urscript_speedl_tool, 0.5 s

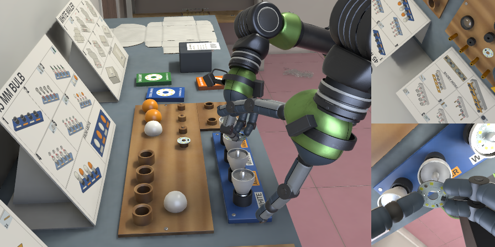R 98 473 842, -1 100 -3, 50 3 86, 18, tips 0 -17 128, 12 18 130, -12 18 130. L 76 333 533, -63 65 43, 25 69 -68, 126, tips 0 75 145, 12 -74 147, -12 -74 147. Base. Camera 581, -1 46 89, 100 2 0

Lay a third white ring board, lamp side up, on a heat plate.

speedl(in_tool([0.003, 0.005, 0.071, 0.00, 0.00, 0.00]), a=5) # right
rq_move(222) # right
set_thumb([0.000, 0.000, 0.000]) # right
set_index([0.000, 0.000, 0.000]) # right
set_middle([0.000, 0.000, 0.000]) # right
speedl(in_tool([0.000, 0.000, 0.000, 0.00, 0.00, 0.00]), a=5) # left
rq_move(0) # left
set_thumb([0.000, 0.000, 0.000]) # left
set_index([0.000, 0.000, 0.000]) # left
set_middle([0.000, 0.000, 0.000]) # left
set_base([0.000, 0.000, 0.000])
